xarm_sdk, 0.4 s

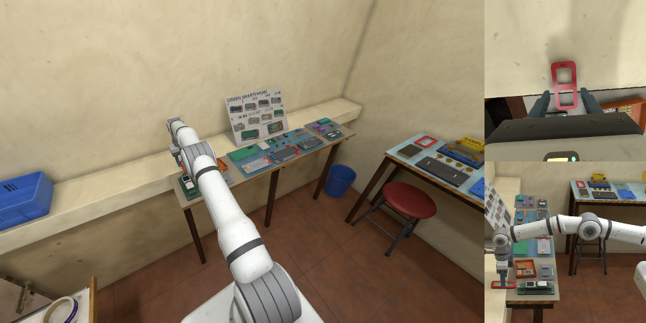R 812 -71 37, -1 0 -100, -5 -100 0, 60. Camera -5 103 712, 63 -42 -65, -55 -83 0
arm.set_servo_cartesian([812.3, -70.6, 36.7, -179.9, 0.9, -3.1])
arm.set_gripper_position(464)

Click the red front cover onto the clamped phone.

arm.set_servo_cartesian([815.0, -70.5, 26.2, -179.9, 0.5, -3.1])
arm.set_gripper_position(468)
